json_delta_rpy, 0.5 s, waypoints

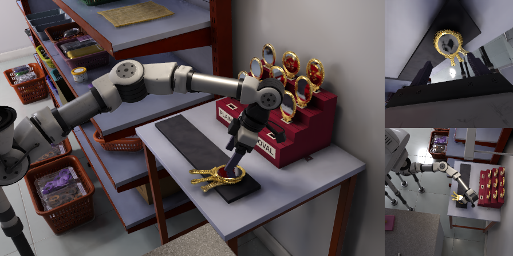R 804 -4 89, -43 17 -89, -33 -94 -1, 85. Base. Camera 561 -805 738, 15 82 -55, 97 -23 -8

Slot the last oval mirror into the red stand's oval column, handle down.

{"arm": {"position": {"x": -5.0, "y": -3.0, "z": -43.2}, "rotation": {"roll": -1.0, "pitch": -0.5, "yaw": -1.1}}, "base": {"forward": -0.1, "left": -0.1, "turn_left": 0.0}}
